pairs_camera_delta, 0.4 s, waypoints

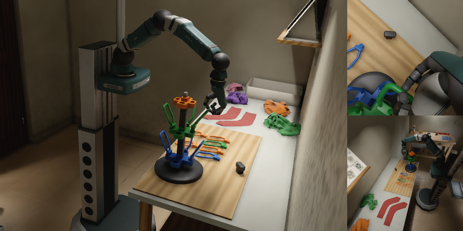R 153 -19 1458, -60 60 53, 68 73 -6, 0, tips 18 35 107, 19 55 108, 7 45 63. Base. Camera 1727, 7 -92 -39

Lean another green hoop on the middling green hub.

position x=+0 y=+6 z=+3 rotation rx=+0.0 ry=-0.2 rz=+0.0 grip=+1 thumb thumb_x=+0 thumb_y=+7 thumb_z=-4 index index_x=+1 index_y=-6 index_z=-4 middle middle_x=+0 middle_y=+0 middle_z=+0 | base forward=+0 left=+0 turn_left=+0.0
